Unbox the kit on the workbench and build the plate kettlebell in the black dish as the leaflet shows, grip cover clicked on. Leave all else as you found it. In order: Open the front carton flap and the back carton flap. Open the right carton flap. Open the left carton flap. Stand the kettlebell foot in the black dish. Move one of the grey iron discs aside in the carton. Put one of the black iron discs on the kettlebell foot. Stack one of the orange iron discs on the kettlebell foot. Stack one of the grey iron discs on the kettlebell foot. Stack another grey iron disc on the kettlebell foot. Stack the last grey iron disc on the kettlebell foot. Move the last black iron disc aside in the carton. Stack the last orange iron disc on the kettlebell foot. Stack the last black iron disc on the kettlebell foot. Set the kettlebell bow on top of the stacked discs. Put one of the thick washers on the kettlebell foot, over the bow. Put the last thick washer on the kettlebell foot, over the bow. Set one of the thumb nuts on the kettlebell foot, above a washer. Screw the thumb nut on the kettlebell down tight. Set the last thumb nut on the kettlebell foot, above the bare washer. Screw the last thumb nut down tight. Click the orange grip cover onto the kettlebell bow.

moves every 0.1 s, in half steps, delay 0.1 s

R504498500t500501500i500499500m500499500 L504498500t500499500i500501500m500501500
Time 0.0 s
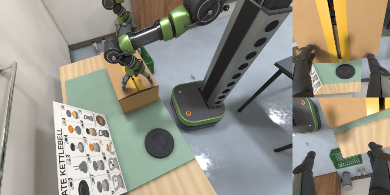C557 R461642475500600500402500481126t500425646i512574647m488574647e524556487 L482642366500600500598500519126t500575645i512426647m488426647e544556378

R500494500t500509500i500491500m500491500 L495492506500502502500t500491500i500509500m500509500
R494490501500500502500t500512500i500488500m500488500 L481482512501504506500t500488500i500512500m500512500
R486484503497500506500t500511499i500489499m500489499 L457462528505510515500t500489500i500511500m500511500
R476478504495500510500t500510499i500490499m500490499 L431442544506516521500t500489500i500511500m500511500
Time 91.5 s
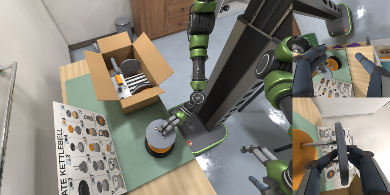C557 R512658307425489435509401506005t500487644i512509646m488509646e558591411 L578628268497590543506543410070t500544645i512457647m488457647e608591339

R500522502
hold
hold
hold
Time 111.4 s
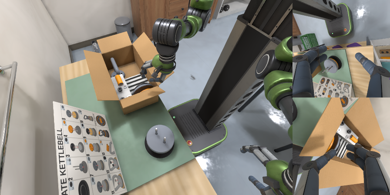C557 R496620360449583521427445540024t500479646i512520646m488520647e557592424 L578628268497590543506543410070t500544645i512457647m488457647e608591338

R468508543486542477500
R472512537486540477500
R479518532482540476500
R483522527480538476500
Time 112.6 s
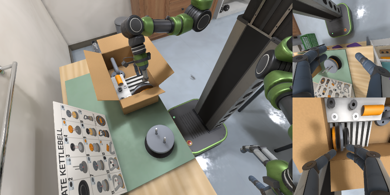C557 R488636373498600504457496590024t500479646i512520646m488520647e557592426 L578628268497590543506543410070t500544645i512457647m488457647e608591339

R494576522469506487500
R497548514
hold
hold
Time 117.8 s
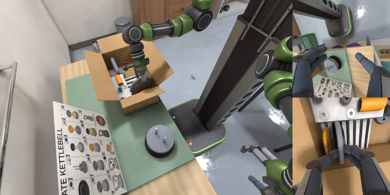C557 R486645378496599509460490591005t500488644i512511647m488511647e559592427 L577628268497590543506543410070t500544645i512457647m488457647e608591339

R502550502494500497500t500498500i500502500m500502500
R500570504490500495500t500497500i500503500m500503500
R498572504490500495500t500496500i500503500m500503500
R498550502
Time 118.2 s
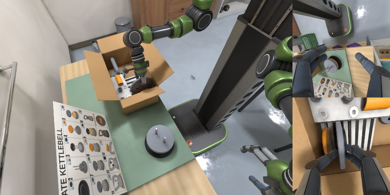C557 R486651378497600507460493591011t500486645i512514647m488514647e558592426 L578628268497590543506543410070t500544645i512457647m488457647e608591338

Ri500503500m500503500
R504508502498500500500
R504500502t500499501
hold
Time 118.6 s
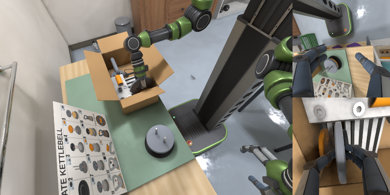C557 R485657378499600504460496591017t500483645i512517647m488517647e558592426 L578628268497590543506543410070t500544645i512457647m488457647e608591339

hold
hold
hold
R500500500
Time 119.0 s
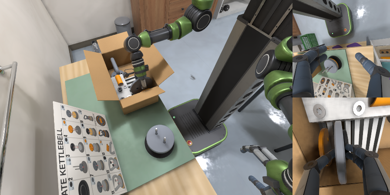C557 R486658378499600503460497591019t500482646i512518647m488517647e558592426 L578628268497590543506543410070t500544645i512457647m488457647e608591338

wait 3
Rt500505500i500494500m500494500
R502502500
Rt500505500i500494500m500494500
Rt500501500i500494500m500494500
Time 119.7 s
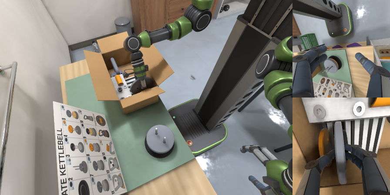C557 R485658378499600503460496591012t500485646i512514647m488514647e557592426 L578628268497590543506543410070t500544645i512457647m488457647e608591338

Ri500499500m500497500
Rt500513494i500490495m500491496
Rt500525487i500482491m500482491
Rt500532480i500475486m500475487
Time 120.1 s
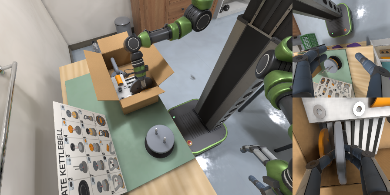C557 R485658378499600504460496591007t500487645i512511647m488511647e557592426 L578628268497590543506543410070t500544645i512457647m488457647e608591338

Rm500476487
Rt500530482
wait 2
R502466500502500502500
R502432500506498505500
R498400496517494510500
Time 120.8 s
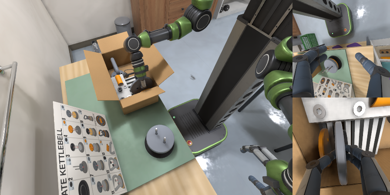C557 R486658378499600504460496591005t500488644i512511646m488510646e558592426 L578628268497590543506543410070t500544645i512457647m488457647e608591338

R499386494529490515500
R501382490536486520500
R501390488538484522500
R501404486538480524500
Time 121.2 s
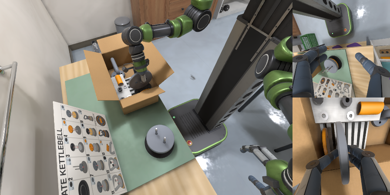C557 R485642377492598517456481588005t500488644i512511646m488511646e557592426 L577628268497590543506543410070t500544645i512457647m488457647e608591339

R504422484536476526500
R506438480532470525500
R508448479528466525500
R510456479526466525500
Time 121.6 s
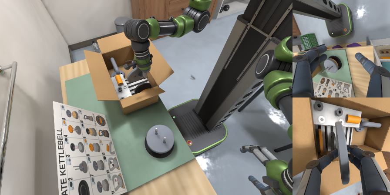C557 R485629375475591534450458576005t500488644i512511646m488510646e555592423 L577628268497590543506543410070t500544645i512457647m488457647e608591339

R510460479526466525500
R512462475524464524500
R513464471524464524500
R517468468522462524500
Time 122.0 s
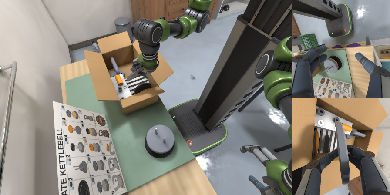C557 R485623372456581539443441557005t500488644i512511646m488510646e555592422 L578628268497590543506543410070t500544645i512457647m488457647e608591339

R520472464520462526500
R522476458516460526500
R525480452513460527500
R527484448512458525500
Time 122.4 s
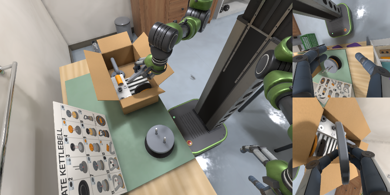C557 R487619366437568536443427537005t500488644i512510646m488510646e556592423 L577628268497590543506543410070t500544645i512457647m488457647e608591339

R530488445510458525500
R532492441508458525500
R532496437505458527500
R534498435505456527500
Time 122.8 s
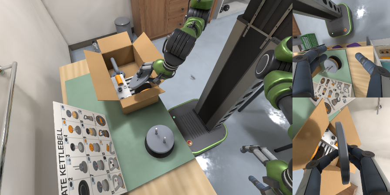C557 R491618356421556523447418519005t500488644i512510646m488510646e558592424 L578628268497590543506543410070t500544645i512457647m488457647e608591339

R535498433504456524500
R535500433504456524500
R533504433502456524500
R533510433501456526500
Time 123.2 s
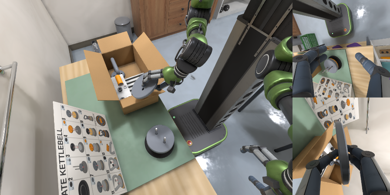C557 R496618345410544504456410505005t500488644i512510646m488510646e559592426 L578628268497590543506543410070t500544645i512457647m488457647e608591339

R535516433499456526500
R535522433497458528500
R535528431495458528500
R535536431493458527500
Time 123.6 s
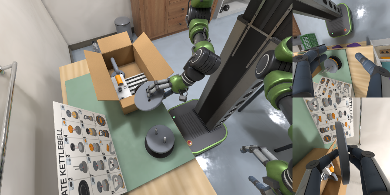C557 R500621333407531481470405495005t500488644i512510646m488510646e559592428 L578628268497590543506543410070t500544645i512457647m488457647e608591339

R535544429491458527500
R535550431489458527500
R535556431488458525500t500529483m500476487
R533570435488460523500
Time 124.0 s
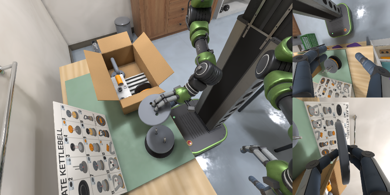C557 R506628320410515459486401494005t500488644i512510646m488510646e559592428 L578628268497590543506543410070t500544645i512457647m488457647e608591339

R530584443488464519500
R522592458493472513500
R515588471495480508500
R510560485
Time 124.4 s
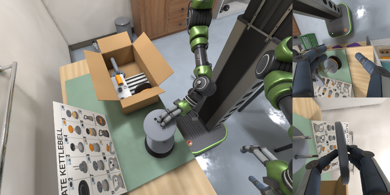C557 R511641310419502441499400498005t500487644i512510646m488510646e559592423 L578628268497590543506543410070t500544645i512457647m488457647e608591339

hold
R502506500
hold
hold
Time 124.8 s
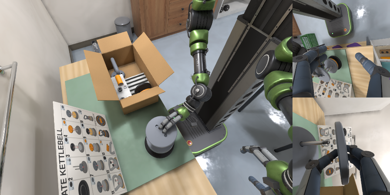C557 R512649307422501437500400499005t500487644i512510646m488509646e559592419 L578628268497590543506543410070t500544645i512457647m488457647e608591339

hold
R498504502491500511500
R498516502484498519500
R500524502484498517500
R504526502
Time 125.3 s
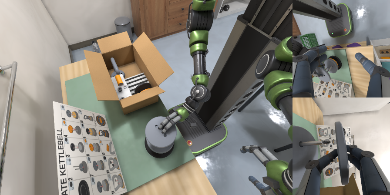C557 R511650307422495437504400502005t500487644i512510646m488509646e559592417 L578628268497590543506543410070t500544645i512457647m488457647e608591339

R504524502496498504500
R504522502
R502514504
hold
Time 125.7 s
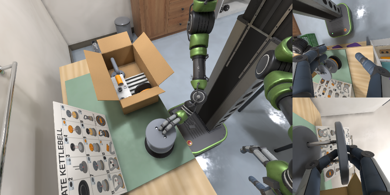C557 R512655307423490436508401506005t500487644i512510646m488509646e559591413 L578628268497590543506543410070t500544645i512457647m488457647e608591339

hold
hold
hold
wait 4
R501496506507502491500t500516493i500487494m500488494
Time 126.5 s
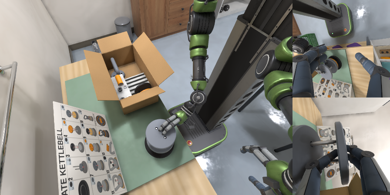C557 R512657307424490436508401506005t500487644i512510646m488509646e559591412 L578628268497590543506543410070t500544645i512457647m488457647e608591339

R503494506518502482500t500501500i500499500m500499500
R505494509525500470500t500499500i500502500m500502500
R507496507530498465500t500500499i500504500m500504500
R511504509530498463500t500502498i500506500m500506500
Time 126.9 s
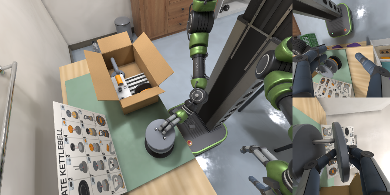C557 R512657308423501437500400499011t500480646i512509646m488509646e559591415 L578628268497590543506543410070t500544645i512457647m488457647e608591339

R519510514528498465500t500502498i500509501m500509501
R534518525523498470500
R545522537518500478500t500502498
R556516546511500487500m500503500
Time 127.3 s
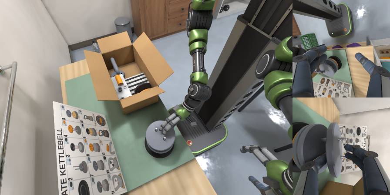C557 R514659310426526438480404483027t500473647i512517647m488517646e559592420 L578628268497590543506543410070t500544645i512457647m488457647e608591338

R563504552507500493500t500507498
R565470557t500507498i500501500
R563434556502502498500
R544400546505510492500t500505499
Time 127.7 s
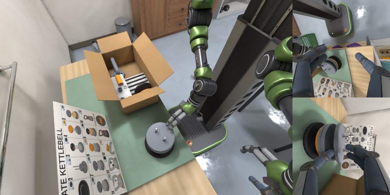C557 R524660317428534440474406478027t500476645i512519647m488520646e559592427 L578628268497590543506543410070t500544645i512457647m488457647e608591338

R523384536507520487500t500501501
R499380526512530481500t500499501
R484386523514536477500
R473400526512540475500
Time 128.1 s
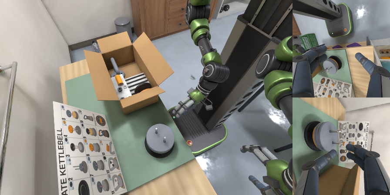C557 R529643324426541447466409477023t500480645i512520647m488520646e559592434 L578628268497590543506543410070t500544645i512457647m488457647e608591338

R465416533510544475500
R457436544506546477500
R451452553504546476500
R446466561500546478500
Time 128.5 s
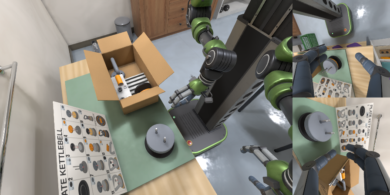C557 R524629329423555468449416481024t500479645i512520647m488520646e559592430 L578628268497590543506543410070t500544645i512457647m488457647e608591338

R443476567500546478500
R443480569498546480500
R443482569498546480500
R445482569498546480500
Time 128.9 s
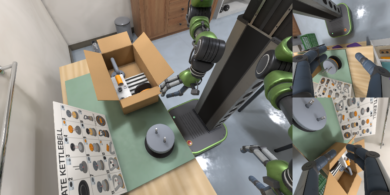C557 R515625339425565487435424496024t500479645i512520647m488520646e560592429 L578628268497590543506543410070t500544645i512457647m488457647e608591338

R443482569498546478500
R443482569500546478500
R443484569500546478500
R445486567498546480500
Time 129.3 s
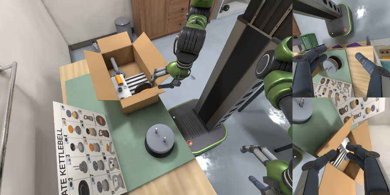C557 R505622351433574505427433515024t500479645i512520647m488520646e560592428 L578628268497590543506543410070t500544645i512457647m488457647e608591338

R445488565496546480500
R450492563492544481500
R454496560490544481500
R460504556488544481500
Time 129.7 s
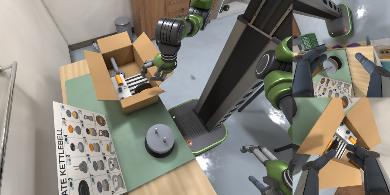C557 R496621362445582519426442535024t500479645i512520647m488520646e559592426 L578628268497590543506543410070t500544645i512457647m488457647e608591338

R463510551486542479500
R467516545486540477500
R472522539484540474500
R478528536482540476500
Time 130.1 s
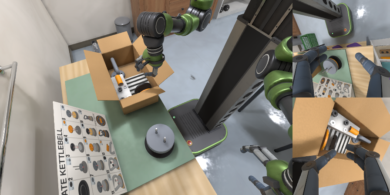C557 R490622370461589524431455556024t500479645i512520647m488520646e557592425 L578628268497590543506543410070t500544645i512457647m488457647e608591338

R483534532480538476500
R487538529478538478500
R489540527476538480500
R489544527474538479500
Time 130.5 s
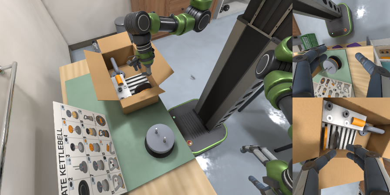C557 R487628375480596521440471574024t500479645i512520647m488520646e556592425 L578628268497590543506543410070t500544645i512457647m488457647e608591338

R489550527472536479500
R489564529468530479500
R489580529464522478500
R489590527464514480500
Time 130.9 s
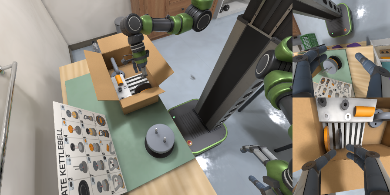C557 R486636379495600508454490588024t500479645i512520647m488520646e558592426 L578628268497590543506543410070t500544645i512457647m488457647e608591339

R492588523465508485500
R494562516475504491500
R499534510
hold
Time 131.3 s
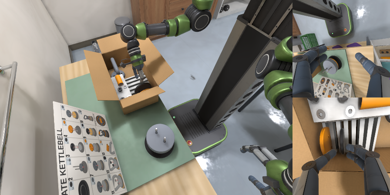C557 R484650383505599489460512591024t500479645i512520647m488520646e558592426 L578628268497590543506543410070t500544645i512457647m488457647e608591338

hold
hold
hold
hold
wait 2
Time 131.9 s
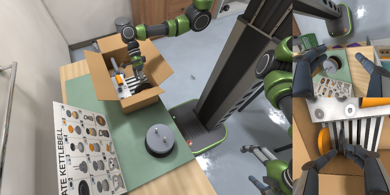C557 R484651383505599487460514591024t500479645i512520647m488520646e558592426 L578628268497590543506543410070t500544645i512457647m488457647e608591338

R502500500
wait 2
R506510499512498503500t500501500i500498499m500499500
R510522499521498508500t500506498i500494498m500495498
R514532497531500513500t500501500i500498500m500499500
R516534498533500515500t500506498i500495499m500495499
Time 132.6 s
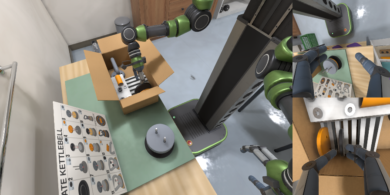C557 R484653383504600492460509591020t500481645i512518646m488519646e558592426 L578628268497590543506543410070t500544645i512457647m488457647e608591338

R514534497527500513500t500499500i500500501m500500501
R510532497519500508500t500505499i500496499m500496499
R506530499t500497502i500503501m500502501
R502528500
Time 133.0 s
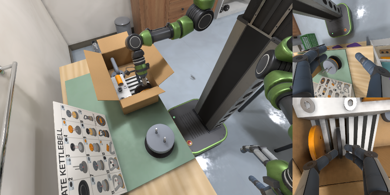C557 R486659383497600508460492591014t500484644i512515646m488516646e560592427 L578628268497590543506543410070t500544645i512457647m488457647e608591338

R502518502
R502510502
hold
hold
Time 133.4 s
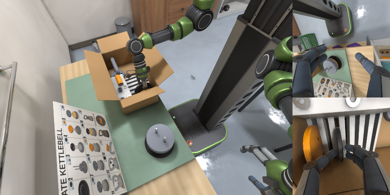C557 R487663383497599510460490591019t500481645i512518647m488518647e560592427 L577628268497590543506543410070t500544645i512457647m488457647e608591338

hold
Rt500504500i500496500m500496500
R502498498t500505500i500495500m500495500
Rt500505500i500495500m500495500
R502498498t500505500i500495500m500495500
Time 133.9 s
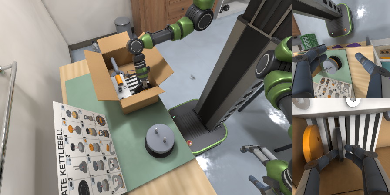C557 R487663383497599510460490591014t500484646i512515647m488515647e560592427 L578628268497590543506543410070t500544645i512457647m488457647e608591338

Rt500503500i500495500m500495500
Rt500502499i500498499m500499499
R502500500t500513494i500490496m500490496
Rt500525486i500481491m500482491
